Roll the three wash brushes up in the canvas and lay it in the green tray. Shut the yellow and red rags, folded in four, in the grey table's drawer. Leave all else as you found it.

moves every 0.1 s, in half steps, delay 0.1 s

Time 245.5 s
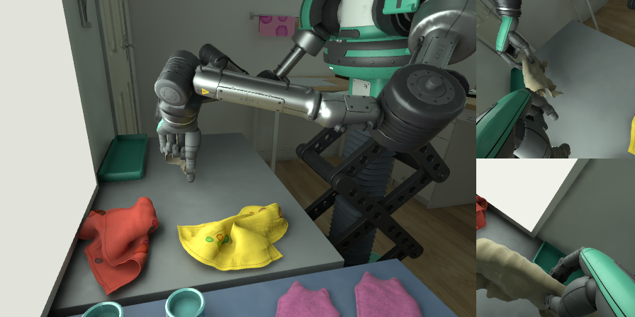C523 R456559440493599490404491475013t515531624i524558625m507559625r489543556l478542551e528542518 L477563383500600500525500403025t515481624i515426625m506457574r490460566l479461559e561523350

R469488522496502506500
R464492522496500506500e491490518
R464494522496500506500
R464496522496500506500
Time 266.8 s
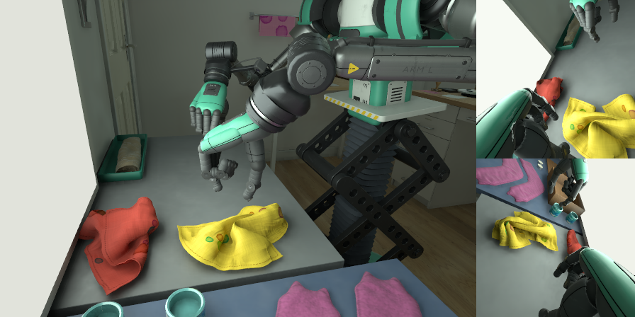C523 R490559410500600500476500403029t515515624i515574626m506544574r490540566l478539560e521537509 L497556351500600500584500446024t515480624i515426625m506457574r490460566l479461560e600508332

R520508463500514500500t500504500i500493499m500500498r500500498l501500499 L477512511500528500500
R518506464500514500500t500501500i500498500m501500500r499500500l501500500 L477510511500528500500
R518506464500512500500t500504500m500500501 L477510511500528500500
R518508464500512500500t500501500i500501500m500500501r500500501 L477512511500528500500
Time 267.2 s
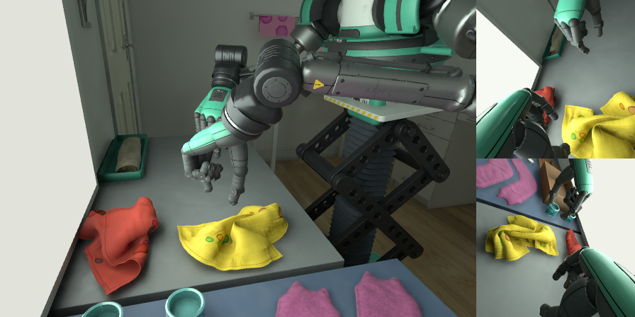C523 R493561403500600500468500405025t515517624i515571625m507543573r490540566l479539559e523538503 L493558353501600500573500432024t515481624i515425625m506457574r490460566l479461560e590515335

R518508464498514501500t500506499i500495499m500500499r500500499l500500499 L477512511501526502500
R520508463499514503500t500501500i500499500m499500500r501500500l500501500 L477512511499526503500
R520506463501514502500t500502500i500502500m500500501l500501500 L478512513498528501500
R518506464500514500500m500500501l500500501 L476510514500528500500
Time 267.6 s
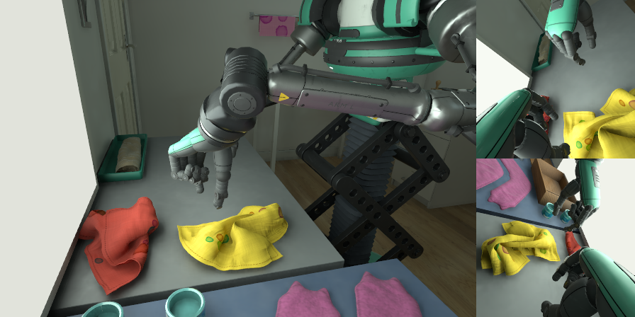C523 R497562396500600500459500409021t515521624i515570625m506543574r490540566l479539559e525539496 L488561355500600500558500419024t515481624i515425625m506457574r490460566l479461560e581519339

R516508465500514500500 L475512512500528500500
R516512465500514500500r499500500e507498470 L477514511500528500500
R518514464500514500500e498492474 L478518511500526500500
R516522465498514501500e494488478 L481528511500526500500
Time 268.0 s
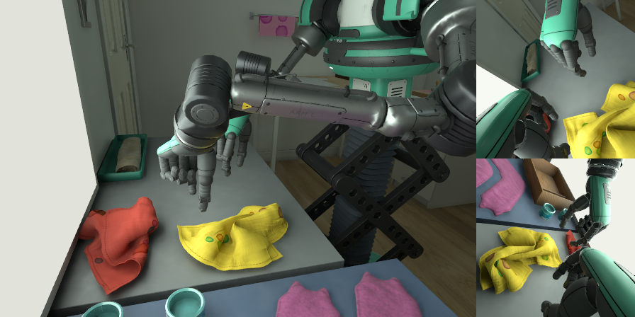C523 R501565387500600501449501414023t515521624i515573625m506543574r490540566l479539560e527539489 L483565358500600500539500408024t515481624i515425625m506457574r490460566l479461560e571521343

R515532468498514501500e493488481 L481538511500524500500
R515538471500512500500e493488481 L484544512498522501500
R513542476500512500500e494488483 L486546512498522501500
R509534482500510500500e496490487 L490536507500516500500
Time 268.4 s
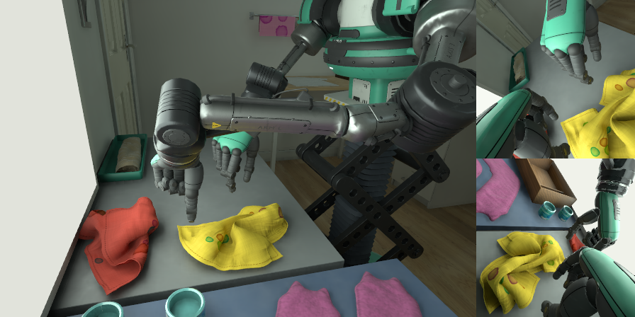C523 R504572381500600501442501419023t515521624i515573625m506543574r490540566l479539560e525536485 L480572360500600500524500403024t515480624i515425625m506457574r490460566l479461560e562522349

R507522488498506501500e497492490 L494524505500510500500
R504510494e497496495 L499512503
hold
R500500500500500500500
